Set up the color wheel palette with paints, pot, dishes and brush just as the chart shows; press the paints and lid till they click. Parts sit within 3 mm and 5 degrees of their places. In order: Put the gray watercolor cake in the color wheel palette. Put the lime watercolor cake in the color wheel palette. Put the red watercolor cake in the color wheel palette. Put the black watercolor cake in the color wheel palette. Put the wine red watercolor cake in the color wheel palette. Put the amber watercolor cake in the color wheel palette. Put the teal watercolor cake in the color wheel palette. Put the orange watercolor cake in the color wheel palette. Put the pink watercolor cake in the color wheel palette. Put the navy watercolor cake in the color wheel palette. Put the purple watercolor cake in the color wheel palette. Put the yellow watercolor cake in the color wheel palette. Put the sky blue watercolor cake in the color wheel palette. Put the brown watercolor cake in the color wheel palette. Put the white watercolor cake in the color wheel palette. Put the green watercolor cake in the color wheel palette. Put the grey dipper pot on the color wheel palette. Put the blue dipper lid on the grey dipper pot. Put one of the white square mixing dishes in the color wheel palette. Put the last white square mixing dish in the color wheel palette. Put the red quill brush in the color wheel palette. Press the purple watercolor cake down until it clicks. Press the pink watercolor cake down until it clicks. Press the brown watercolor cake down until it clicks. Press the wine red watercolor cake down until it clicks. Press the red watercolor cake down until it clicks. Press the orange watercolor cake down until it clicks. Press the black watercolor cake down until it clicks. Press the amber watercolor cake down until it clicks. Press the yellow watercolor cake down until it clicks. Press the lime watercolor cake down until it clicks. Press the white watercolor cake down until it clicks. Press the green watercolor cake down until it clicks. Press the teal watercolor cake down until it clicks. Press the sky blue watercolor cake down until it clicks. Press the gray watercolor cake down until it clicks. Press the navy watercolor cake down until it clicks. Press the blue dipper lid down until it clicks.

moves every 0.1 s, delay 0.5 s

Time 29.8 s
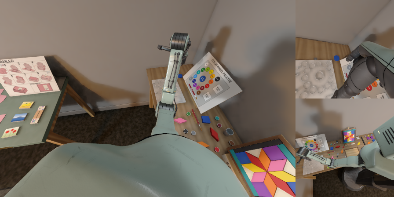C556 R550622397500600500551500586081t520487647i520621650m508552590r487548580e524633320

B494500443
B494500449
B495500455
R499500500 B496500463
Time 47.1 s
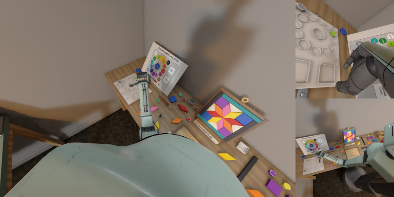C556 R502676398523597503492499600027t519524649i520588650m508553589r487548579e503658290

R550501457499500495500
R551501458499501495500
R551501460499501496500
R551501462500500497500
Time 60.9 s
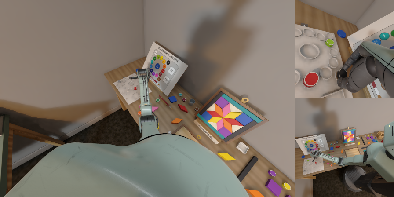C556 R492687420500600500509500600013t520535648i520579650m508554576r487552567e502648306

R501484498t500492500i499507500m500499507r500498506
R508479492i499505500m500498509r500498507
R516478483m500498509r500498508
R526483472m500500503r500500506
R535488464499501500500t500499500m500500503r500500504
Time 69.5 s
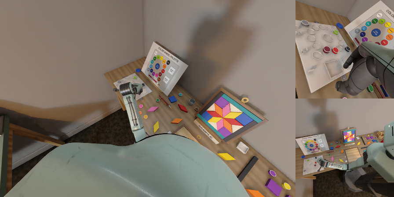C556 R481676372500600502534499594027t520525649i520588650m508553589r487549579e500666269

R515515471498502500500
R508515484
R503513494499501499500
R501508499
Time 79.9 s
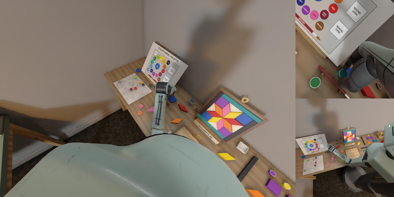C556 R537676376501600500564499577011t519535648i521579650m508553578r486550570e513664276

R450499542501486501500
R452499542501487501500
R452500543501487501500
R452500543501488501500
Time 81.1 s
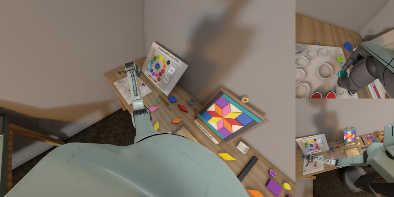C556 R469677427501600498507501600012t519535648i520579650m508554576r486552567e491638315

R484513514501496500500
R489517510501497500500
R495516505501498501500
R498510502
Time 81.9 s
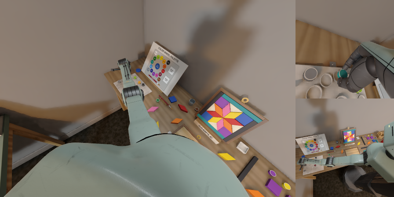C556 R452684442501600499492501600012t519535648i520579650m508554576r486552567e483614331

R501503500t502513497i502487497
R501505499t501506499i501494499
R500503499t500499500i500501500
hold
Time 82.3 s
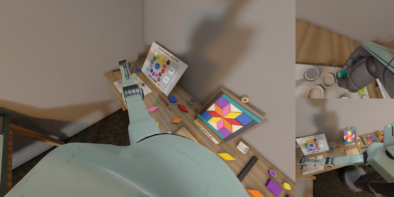C556 R451686442500600500491500600012t519535648i520579650m508554576r486552567e483613331

R500500500i500501500
R500499500t500500499i500501500
R501491500t500499500i500502500
R501484499t500493500i499506500m500499502r500499502
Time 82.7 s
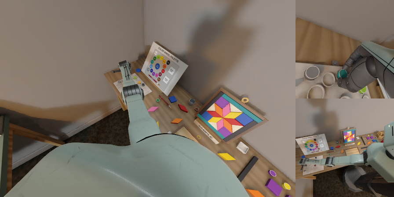C556 R452688442500600500491500600013t520534649i521579650m508554576r486552567e483613331

R503484493t500491500i499507500m500499506r500498506
R504486488500499500500t500493500i499505500m500500507
R506488485m500500507r500499506
R507489483m500500507r500499506
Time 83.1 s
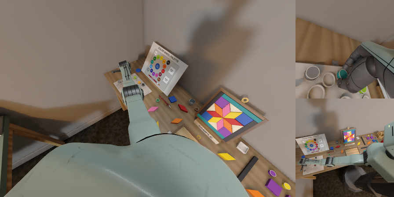C556 R452687442500600500491500600016t519533648i520581650m508554576r486552567e483613331

R508493477499499500500m500498505r500499505
R510495473499498500500m500499504r500499504
R511496471r500499502
R512497468499498499500m500500502
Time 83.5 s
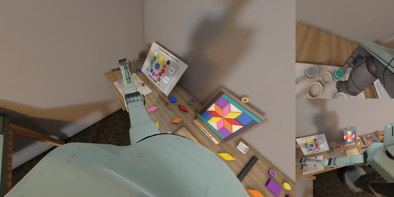C556 R453680438500600501491499600027t519525648i519588650m508554583r486550574e485624325

R514499463499498499500
R516501458499498500500
R517501454499497500500
R519501450499497500500
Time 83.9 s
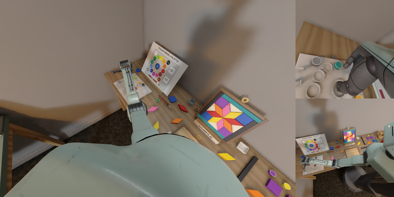C556 R457677426499600501489499599027t519525648i519588650m508552588r487549579e488637315

R521502446498497500500
R522502441498497500500
R523501438498497499500
R524501437498496499500
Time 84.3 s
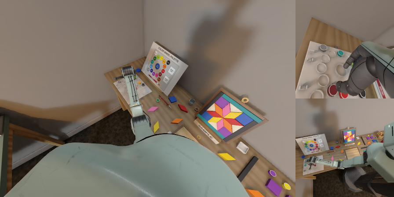C556 R464676408500600502485498599026t519525648i519588650m508552589r487548580e493650301

R524502437498496500500
R523504439498497500500
R522507443498497500500
R517512454498497500500
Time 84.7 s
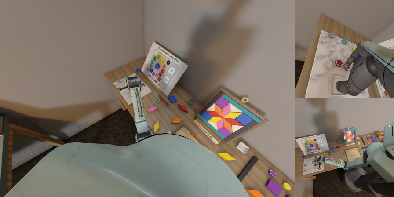C556 R473676383500600502481498598026t519525648i519588650m508552589r487548580e500662280

R513516466
R508517481499499499500
R503514493
R500508499
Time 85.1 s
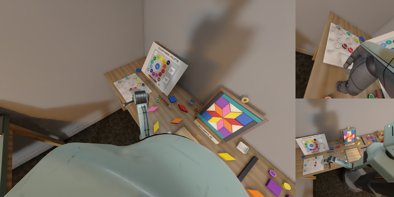C556 R482677359500600502477498597026t519525648i519588650m508552589r487548580e505667263

hold
hold
R500502500i500499500
R500509500t500503500i500496500
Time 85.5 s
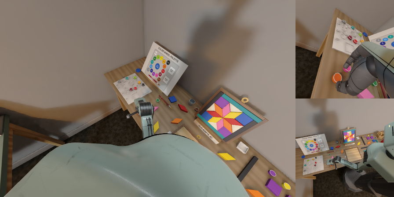C556 R487683347500600501474499597026t519525648i519588650m508552590r487548580e508669245

R500516499t500504500i500495500
R500515499t500504500i500495500
R500509500t500504500i501494500
R500504500i501494500
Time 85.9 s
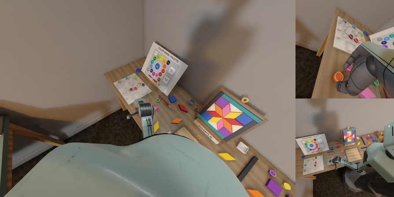C556 R487684346500600500474500597026t519525648i519588650m508552590r487548580e508669244

Rt500503500i501494500
Rt500503500i501494500
Rt500503500i501494500
Rt500499500i500498499
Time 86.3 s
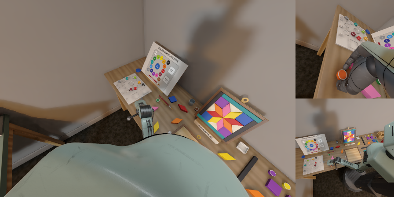C556 R487690346500600500474500597020t519528648i520583650m508552590r487548580e508669241

Rt500505499i500493498m500500499r500500499
R500500500t501511497i502488496m500500496r500500496
R500493500t501516496i502485496
R500484502m500500496r500500496
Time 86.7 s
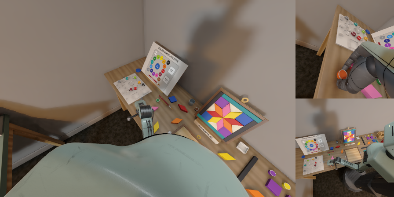C556 R486690346500600501474499597015t520531649i521578651m508552590r487548580e508669241

R500476509500499500500m500500496r500500497
R499473520500497500500m500500496r500500497
R497477535499495500500m500500496r500501497
R495483548499493500500t502515497m500500496r500501497
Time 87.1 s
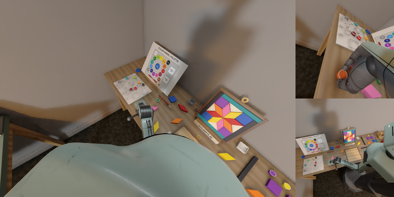C556 R486689346500600500474500597013t519532648i521576650m508552586r487548576e508669241

R495490558500492500500
R495496562500491500500m500500496r500501497
R495499562501491500500
R495499561501492501500
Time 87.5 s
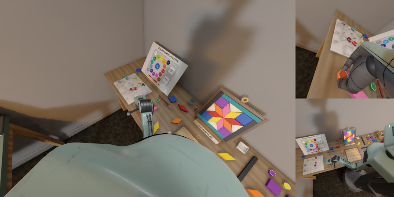C556 R486680353500600501471500596013t519532648i521576650m508552582r487548573e507669250

R495500558501492501500m500502498r500501498
R495501555502493500500
R496505550502493500500
R496509545502494500500
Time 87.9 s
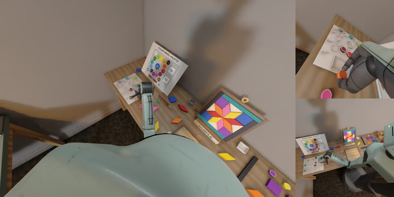C556 R484677378500600499459501591013t519533648i521576650m508552578r487550570e506664276

R497514536502495501500
R498519523
R500520511501499500500
R500514503
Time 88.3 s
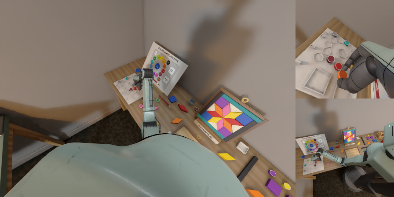C556 R482677406500600499447501585014t519533648i521576650m509554575r486551567e505650303

R500507500
R500503500
R500501500
R500501500501500500500
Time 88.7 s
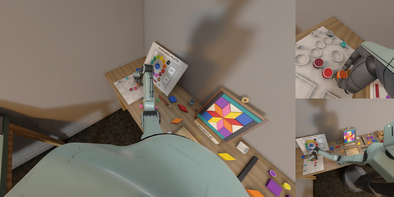C556 R481684417500600499443501582014t519533648i521576650m509554575r486551567e506643311

hold
R500500499
hold
R500501500t501508498i501492498
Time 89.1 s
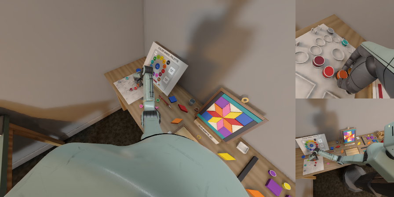C556 R481686417500600499443500582014t519533648i521576650m509554575r486551567e506644311

R500504500t500501500i500499500
R499504499t500499500i500501500
hold
R500500500t500499500i500501500
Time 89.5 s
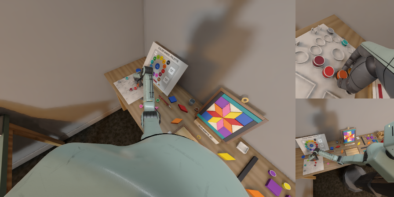C556 R481686417500600500443500582014t519533648i521576650m509554575r486551567e506644311

hold
R500496500t500496500i499504500
R500488500t501493500i499509499m500499506r500498505
R501481494500502500500m500499505r500497507
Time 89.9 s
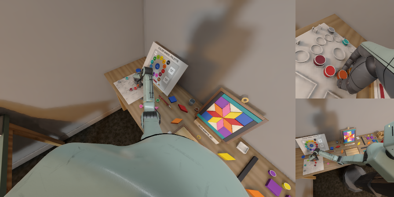C556 R481688417500600500443500582016t519531649i520578650m509554575r486551567e505644310

R503478482500505500500m500500507r500498510
R505481470499508500500t500499500i500502500m499500507
R506487461499510500500m499500507r500500505
R506493456499512500500t500501500m500500503
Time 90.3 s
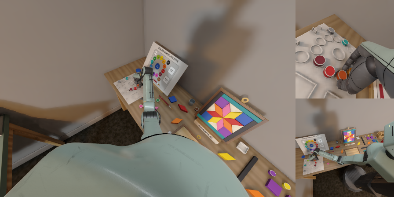C556 R481685417500600500443500582022t519527649i520582650m509554576r487551568e505644310

R507497451499513500500m500500502
R507499446499514500500m500500502r500500501
R508502443499515500500
R509505441499516499500m500500502
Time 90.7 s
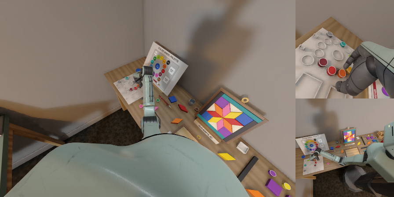C556 R482678408500600501450499587028t520524649i520588650m508553585r487548578e505649305

R508509446498515499500
R506513456498512500500
R504516471499508500500
R502517486
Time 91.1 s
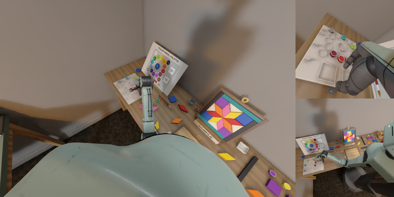C556 R485676385499600501469499595027t520525649i520588650m508553588r487548579e505660286

R501513496
R500506499
R500501500499500500500
hold
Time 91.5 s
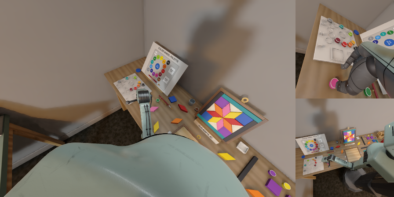C556 R488681363499600501490499600027t520525649i520588650m508553589r487548580e506668260

hold
R501509500t500503500i500498500
R501517500t500505500i500496500
R501515499
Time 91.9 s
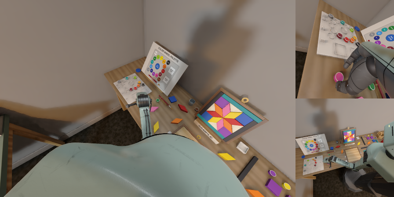C556 R488685362500600500491500600027t520525649i520588650m508553589r487548580e506668257

R501509499t500504500i500496500
R500504500t500504500i500496500
Ri500496500
Rt499504500i500496500
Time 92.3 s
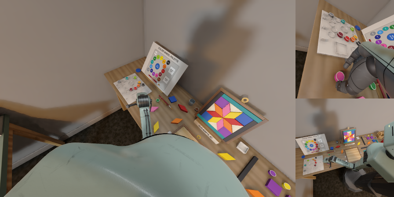C556 R489687362500600500491500600025t520526649i520587650m508553589r487548580e506668257

Rt500504500i501496500
Rt500504500i501496500
Rt500500499i500499500
R500499500t500505499i500495499m500500499r500500499
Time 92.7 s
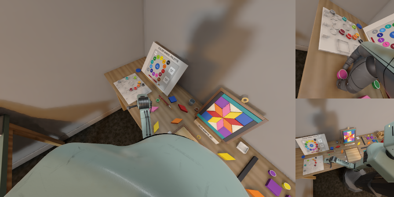C556 R489691362500600500491500600018t520531649i520583650m508553589r487548580e507669255

R500493500t501511497i501489497m500500496r500500496
R499484502500501500500t501515496i502485496
R495476508500503500500m500500496r500500496
R488473516500505500500t501515496m500500496r500500497
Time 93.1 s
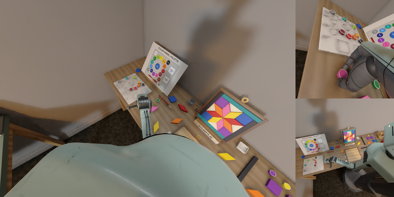C556 R489690362500600500491500600014t520534649i521580650m508553589r487548580e507669255

R478477528500509500500m500500496r500500497
R470483538500513500500i502486496m500500496r500501497
R465491546500515500500m500500496r500501497
R463497549500516500500
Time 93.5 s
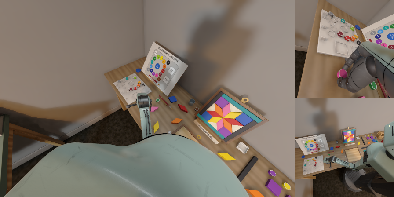C556 R488684363500600500493500600011t520535648i520579650m508553585r487548576e506668259

R464499547500515500500m500500497r500501497
R466500544501514500500m500501497r500501497
R469505541501513500500
R473510536501512500500r500501498
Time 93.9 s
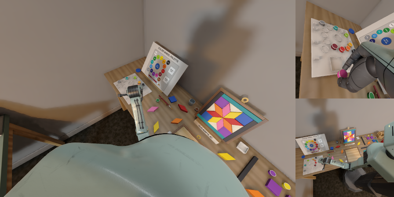C556 R478677376500600500508500600012t519535648i520579650m508553581r487549572e501665272

R480515527502509500500
R487520517502506500500
R494519508501503500500
R498512502
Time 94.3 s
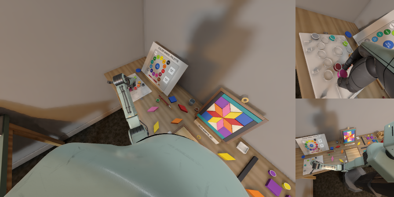C556 R463677397500600499531501595012t519535648i520579650m508554577r487550569e489655292

R501506500
R501503499
hold
hold
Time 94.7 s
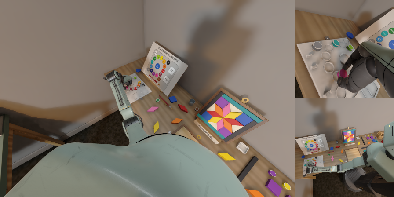C556 R455684407500600499542501591012t519535648i520579650m508554576r486551567e481646302

R500501500t502513497r500501500
R500503499t501506499i501494499
R499505498t499500500i500501500r500499500
R499504499t499500500r500499500
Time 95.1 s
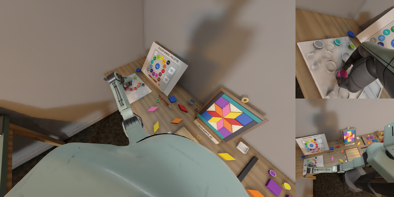C556 R455686408500600500542500591012t519535648i520579650m508554576r486551567e481647302

Rt500499500i500501500
hold
Rt501498500i500501500
Rt500494500i499505500m500500501r500500501
R500497499t500491500i499508500m500499506r500498506
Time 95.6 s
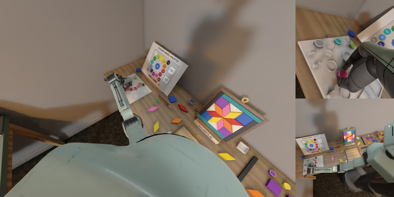C556 R454688407500600500542500591014t519534649i520580650m508554576r486551567e481647301

R501489499t500493500i499506500m500500507r500497508
R504481496m500500507r500498508
R512477489m500500507r500500506
R523479479m500498505r500501504
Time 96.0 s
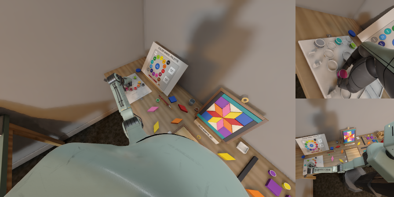C556 R454688407500600500542500591016t519533649i520581650m508554576r486551567e481647301

R534485468499500499500m500499504r500500503
R543492460499500498500
R549498456498500498500m499500502
R552500454498500498500
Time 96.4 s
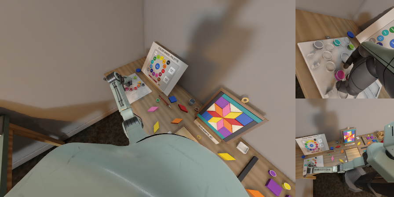C556 R456682406500600500542500591027t519525649i519588650m508554584r487548576e482648300

R553501454498500498500
R553501454498500497500
R553501455498500497500
R554501455498500497500
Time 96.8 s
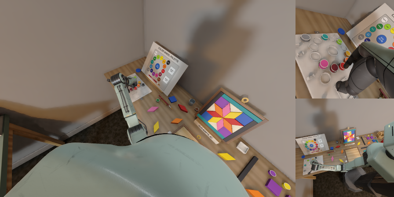C556 R469676393501600501542499591027t519525649i519588650m508552588r487548579e489655291

R555501456497500497500
R555501456
R554501457498501497500
R553501458
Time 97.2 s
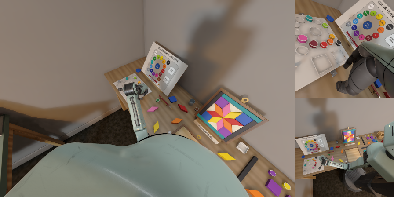C556 R492676373504600499542499591027t519525649i519588650m508552590r487548579e500664274

R549501460498500497500
R546501463498500496500
R543501466498501496500
R541501467498501497500
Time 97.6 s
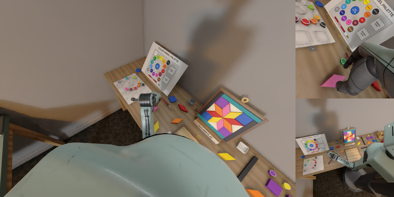C556 R515676354506600497541500591027t519525649i519588650m508552590r487548579e507669256

R540500468498500497500
R538500468498500497500
R537500468499501496500
R535501468498501496500
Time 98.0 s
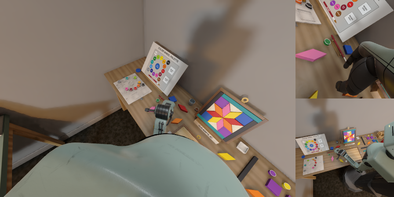C556 R537676336510599496541500591027t519525649i519588650m508552590r487548579e507669241

R534501468498500497500
R534500467498500497500
R533500466498501496500
R532501465498501496500
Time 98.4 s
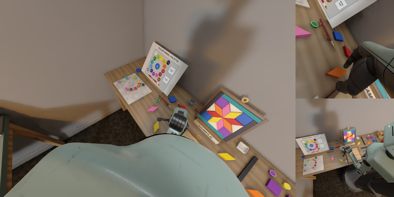C556 R555676321513599494542500591027t519525649i519588650m508552590r487548579e503669235

R531501464498500496500
R530500463497500496500
R529500461497501496500
R528501460498501497500
